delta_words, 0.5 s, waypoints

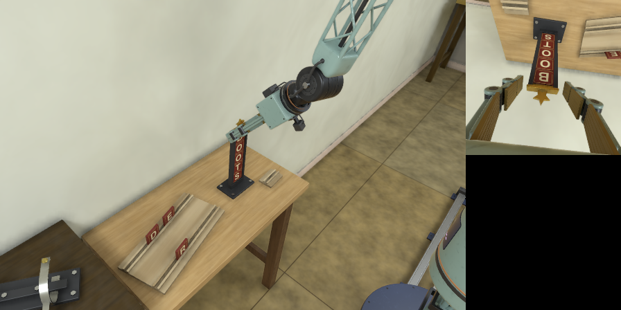R 64 670 915, -49 76 44, -67 0 -74, 95. Base. Camera 1679, 3 65 76, 100 -4 0

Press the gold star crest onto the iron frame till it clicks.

R right 19 up 44 near 16 B500500500
